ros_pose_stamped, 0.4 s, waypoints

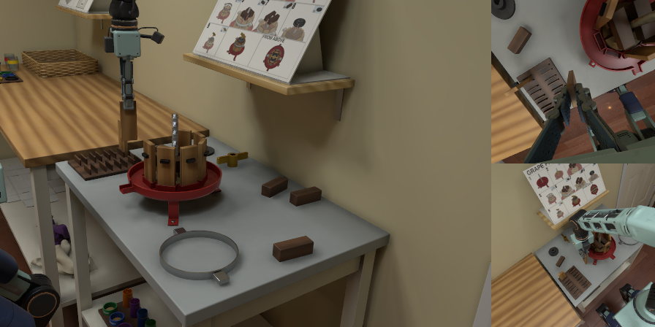R 426 77 224, 0 1 -100, -18 -98 -1, 11. Base. Camera 19 -1106 550, 51 77 -37, 84 -54 5
pose: {position: {x: 0.4265, y: 0.0771, z: 0.2242}, orientation: {x: -0.996, y: 0.091, z: 0.000, w: 0.004}}
gripper: {position: 0.0108}
base: {forward: 0.0000, left: 0.0000, turn_left: 0.000}

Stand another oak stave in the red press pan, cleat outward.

pose: {position: {x: 0.4283, y: 0.0116, z: 0.2316}, orientation: {x: -0.986, y: -0.169, z: 0.000, w: -0.002}}
gripper: {position: 0.0000}
base: {forward: -0.0001, left: -0.0001, turn_left: 0.000}
